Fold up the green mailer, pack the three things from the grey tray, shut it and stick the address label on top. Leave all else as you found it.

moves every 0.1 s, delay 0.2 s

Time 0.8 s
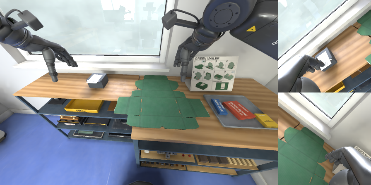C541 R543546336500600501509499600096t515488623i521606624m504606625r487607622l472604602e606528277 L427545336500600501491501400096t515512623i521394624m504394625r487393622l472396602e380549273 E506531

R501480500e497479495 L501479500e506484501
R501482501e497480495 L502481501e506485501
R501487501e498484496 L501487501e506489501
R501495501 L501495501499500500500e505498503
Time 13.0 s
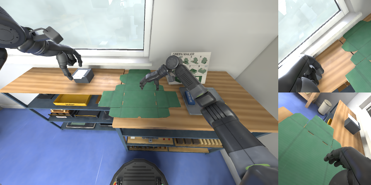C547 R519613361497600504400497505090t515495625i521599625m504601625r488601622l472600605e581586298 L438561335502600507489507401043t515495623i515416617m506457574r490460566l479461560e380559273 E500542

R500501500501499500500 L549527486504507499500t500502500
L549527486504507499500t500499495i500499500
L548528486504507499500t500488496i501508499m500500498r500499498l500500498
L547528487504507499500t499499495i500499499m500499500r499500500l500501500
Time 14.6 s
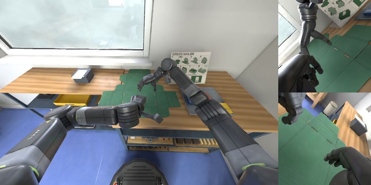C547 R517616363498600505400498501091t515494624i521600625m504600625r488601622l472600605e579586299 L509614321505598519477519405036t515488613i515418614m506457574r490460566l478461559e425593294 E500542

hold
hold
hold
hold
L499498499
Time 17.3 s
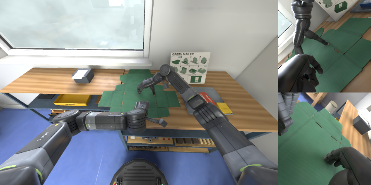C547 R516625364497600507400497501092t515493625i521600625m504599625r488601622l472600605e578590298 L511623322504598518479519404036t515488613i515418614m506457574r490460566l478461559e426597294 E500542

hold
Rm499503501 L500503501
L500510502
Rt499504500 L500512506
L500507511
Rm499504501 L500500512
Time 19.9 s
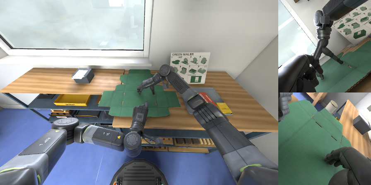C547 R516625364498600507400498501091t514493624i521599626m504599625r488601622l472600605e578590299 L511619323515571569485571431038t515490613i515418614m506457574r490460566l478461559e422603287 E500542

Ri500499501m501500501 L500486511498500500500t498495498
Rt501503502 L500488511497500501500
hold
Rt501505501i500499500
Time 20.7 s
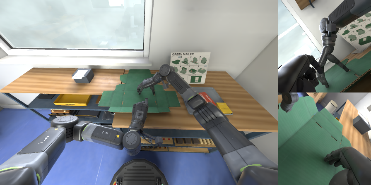C547 R516625364497600507400497501091t514493624i521599626m503599625r488601622l472600605e578590298 L511613325515570570485571431036t515488612i515418614m506457574r490460566l478461559e422601289 E500542

Rt501505501 L500494511493500501500
Rt501505501i500499500 L500490517486500503500t499497500
Rt501504501 L500489523483500504500
Rt501503501m501500501 L500491526482500505500e504479515
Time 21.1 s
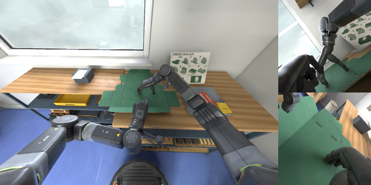C547 R516625364497600507400497501091t514493624i521599626m503599625r488601622l472600605e578590298 L512612326514575565484566427037t515489612i515418614m506457574r490460566l478461559e423599291 E500542

Ri501500500 L500497530481499505500e505480515
L500502533482498504500e506483512
Rt502502501 L499507532488497502500t499497502e505491507
Rm501501501 L496507530496497501500t499498502e501496503
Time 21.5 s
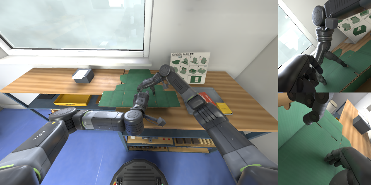C547 R516625364497600507400497501091t513492624i521599626m503599625r488601622l472600605e578590299 L512609335509590543481544412035t515487611i515418614m506457574r490460566l478461559e425591297 E500542

L486505525500497500500e490497498
L474505523501497500500t500497501e479497494
Rt501504500i499500500 L467506523501497500500e473497492
Rt501504501m500500501 L467508523t498496500e473497491
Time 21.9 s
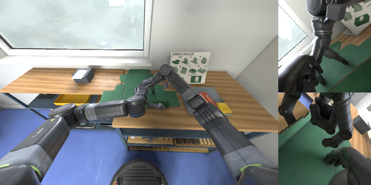C547 R516625364497600507400497501091t514493624i521599626m504599625r488601622l472600605e578590298 L508612344506593536485537408038t516490613i515418614m506457574r490460566l478461559e422590296 E500542

Ri500499500 L471510522e476497491
L476512519t497495499
Rt501503500 L484514516
Ri500501500 L491516514
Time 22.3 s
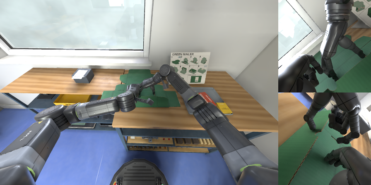C547 R516625364497600507400497501091t514492624i521599625m503599625r488601622l472600605e578590298 L497615352506593537486537408037t516489613i515418614m506457574r490460566l478461559e413588293 E500542

Rt501501500i500501500m502500500 L495518512t496497500
L496519511
L495518511t496498502
L496513508t496499503
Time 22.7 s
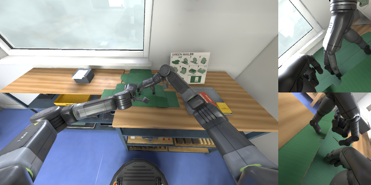C547 R516625365497600507400497501091t512493624i521600625m502601625r487601622l472600605e578590299 L495618355506593536486537408035t516487610i515418614m506457574r490460566l478461559e413589293 E500542

L496501500
L496491492t497501504
L496485482t498503504e493496498
L498484473t498503503e493496498
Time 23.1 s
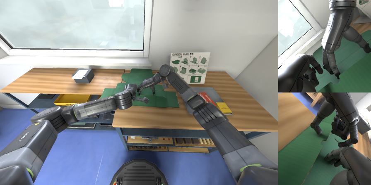C547 R516625364497600507400497501092t512493624i521600625m503601624r487601622l472600605e578590299 L495618355505593536486536408033t514485611i515418614m506457574r490460566l478461559e412589292 E500542

Rt502502501 L499487469t499502502e495498498
L500490470t500501500
L500494481t502501499
Lt503500498
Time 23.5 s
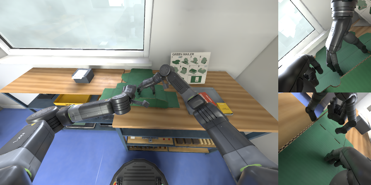C547 R516625364497600507400497501092t513492624i521600625m503600624r487601622l472600605e578590298 L494612343506593537486537408037t512489615i515418614m506457574r490460566l478461559e410588291 E500542

hold
hold
hold
hold
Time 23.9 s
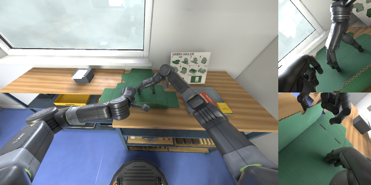C547 R516625364498600507400498501092t513492624i521600625m503600624r487601622l472600605e578589298 L494611340505593537486537408037t514489613i515418614m506457574r490460566l478461559e410589291 E500542

L501500500
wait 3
L478501500500494500500
L455502499501489500500e471497482
L443503499501486500500e463495476
L443503499501486500500e464493475
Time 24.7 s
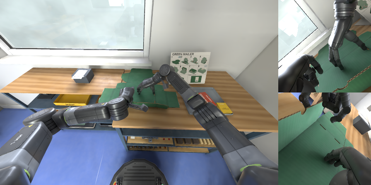C547 R516625364498600507400498501092t513493624i521600625m503600624r487601622l472600605e578589298 L485611340503593538493538408037t515489613i515418614m506457574r490460566l478461559e404588287 E500542

L443502499502486500500e466493473
L446505500502487500500e469492473
L458517506501490501500
L472528512500493501500
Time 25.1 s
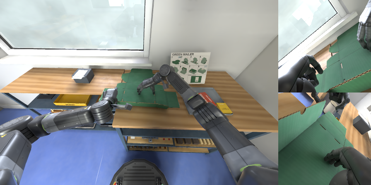C547 R516625364498600507400497501092t513492624i521600625m503600624r487601622l472600605e578590298 L462613340496592540511540409037t515489613i515418614m506457574r490460566l478461559e390585277 E500542

L485521516
L493505519
L500494524500502500500
L504493526500505500500
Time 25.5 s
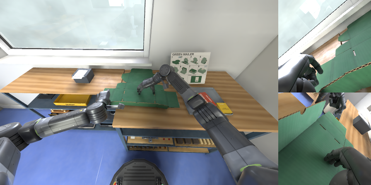C547 R516625364498600507400497501092t513492624i521600625m503600624r487601622l472600605e578590298 L453620347493591540516540410037t515489613i515418614m506457574r490460566l478461559e388586273 E500542

L509496528498507500500
L514499528496508499500e510493516
L518501526493508499500
L520503522492507500500
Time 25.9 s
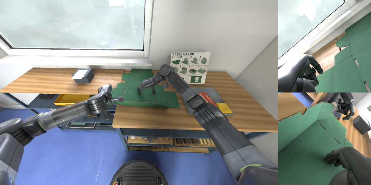C547 R516625364498600507400497501092t513492624i521600625m503600624r487601622l472600605e578590298 L457618356496593537509538408037t514489613i515418614m506457574r490460566l478461559e391584278 E500542

L523503518491505500500t501500499
L526503515491503499500
L529503509490502499500
L531503503491501500500
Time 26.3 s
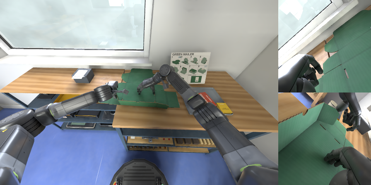C547 R516625364498600507400497501092t513492624i521600625m503600624r487601622l472600605e578590298 L466620364499597526502526403037t515489612i515418614m506457574r490460566l478461559e398583286 E500542

L529500496495500500500t501500500e522499516
L525497491
L521497486
L519500483t502500501
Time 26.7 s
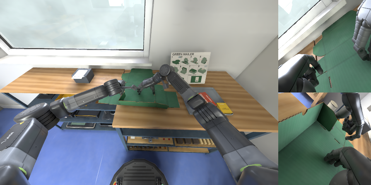C547 R516625364497600507400497501092t513492624i521600625m503600624r487601622l472600605e578589298 L477620362500598518501518402037t515489612i515418614m506457574r490460566l478461559e407582292 E500542

L515502482
L512503482
L508504485
L505504488
